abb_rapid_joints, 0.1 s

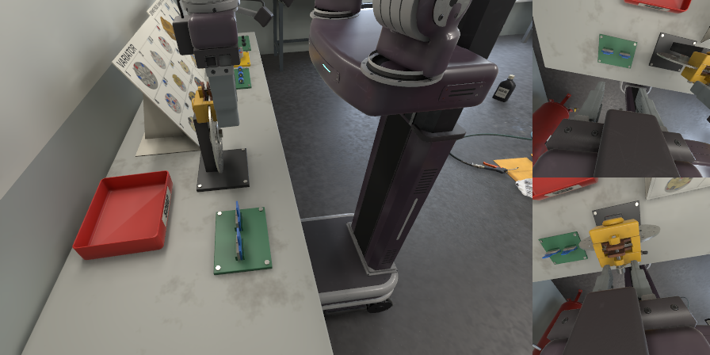R joints -40 25 15 101 0 39 41, 364 64 1048, 1 0 -100, -1 -100 0, 34. L joints 15 2 19 116 0 43 -15, 354 265 1111, -1 0 -100, 0 -100 0, 56. Torso joints 794. Base. Camera 333 631 1303, -6 -73 -68, -99 12 -4
T_ROB_R: MoveAbsJ [-39.8,24.8,15.2,101.1,-0.2,38.6,40.6], vmax, fine, tool0;
T_ROB_R: g_MoveTo 34.0;
T_ROB_L: MoveAbsJ [14.5,2.1,19.1,116.3,0.1,42.8,-14.6], vmax, fine, tool0;
T_ROB_L: g_MoveTo 56.0;
Set_torso [794.2];
Set_base [0.0,0.0,0.0];

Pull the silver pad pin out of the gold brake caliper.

T_ROB_R: MoveAbsJ [-39.8,24.8,15.1,101.0,-0.2,38.7,40.6], vmax, fine, tool0;
T_ROB_R: g_MoveTo 0.0;
